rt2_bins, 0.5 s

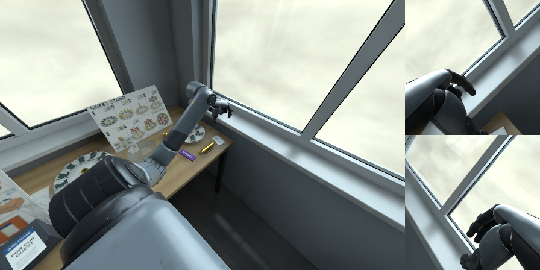R 547 -252 1139, 36 13 -93, 85 35 38, 30, tips 17 24 123, 26 70 125, 6 70 124, -15 70 121. L 597 361 1022, 15 -6 -99, -96 25 -16, 42, tips 17 -6 122, 27 -87 124, 6 -44 75, -13 -40 66. Base. Head 42 44. Camera 111 55 1448, 53 48 -69, 67 -74 0

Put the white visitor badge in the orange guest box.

0 128 128 128 128 128 128 176 128 128 128 128 128 128 128 128 128 128 128 128 157 175 38 135 149 140 138 128 128 127 128 128 128 128 128 129 128 127 128 128 128 128 128 128
